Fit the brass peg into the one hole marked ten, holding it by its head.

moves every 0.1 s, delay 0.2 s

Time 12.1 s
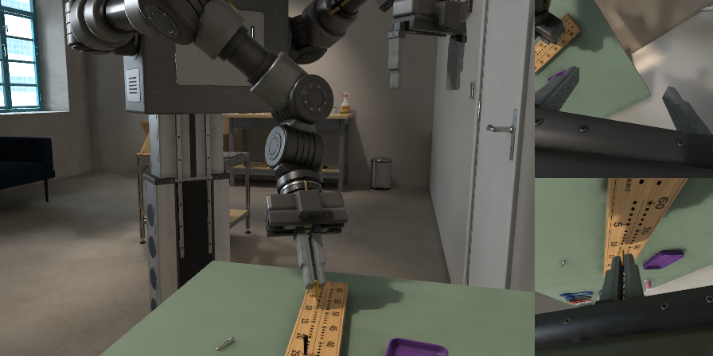C509 R516563403510576436599499515004e468465436 L561497442500600500587500549110e571424502

R499502500
R499503500
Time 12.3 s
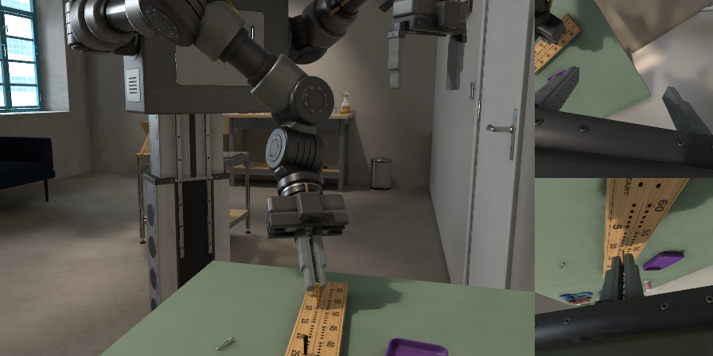C509 R516564403510576436599499515004e469465436 L561497442500600500587500549110e571424502

R500503500
R500503500
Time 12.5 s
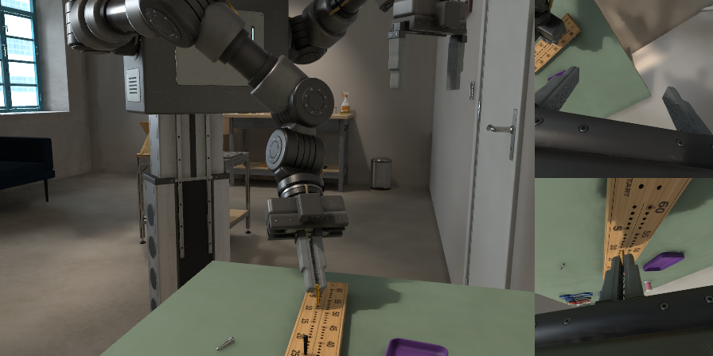C509 R516564403510576436599499515004e468466436 L561497442500600500587500549110e571424502

R500503500
R499504500
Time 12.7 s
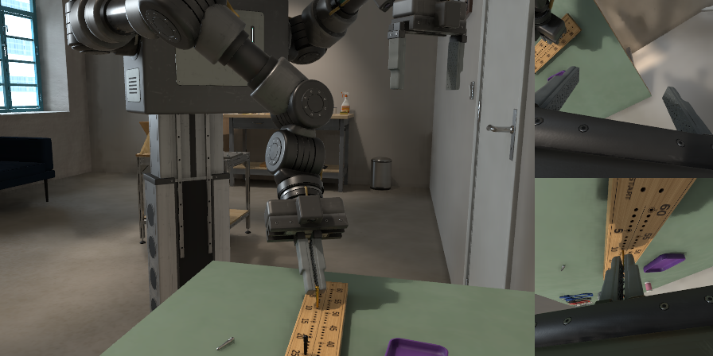C509 R516565403510576436599499515004e469466436 L561497442500600500587500549110e571424502

R500504500
R500505500
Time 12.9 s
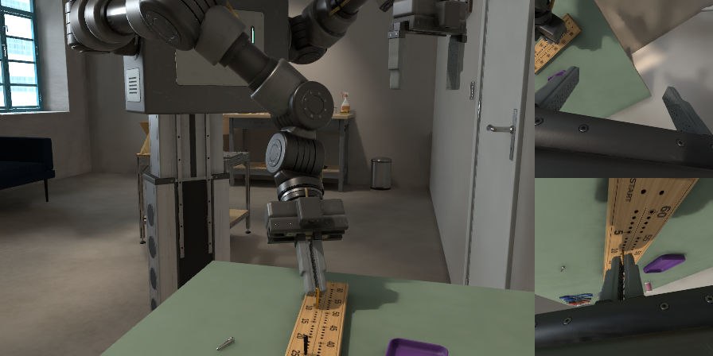C509 R516565403510576436599499515004e469467437 L561497442500600500587500549110e571424502

R500504500
R500503500
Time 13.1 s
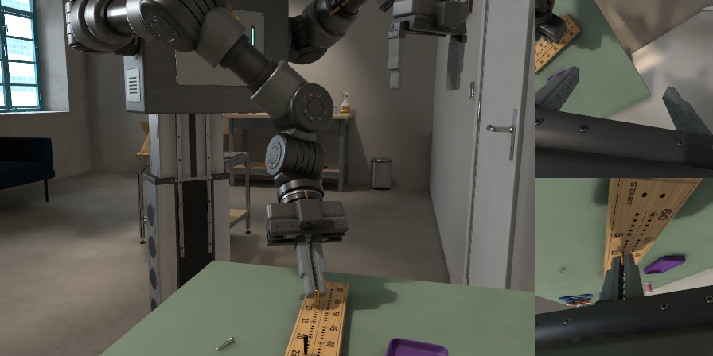C509 R516566403510576436599499515004e469468437 L561497442500600500587500549110e571424502

R500503500
hold
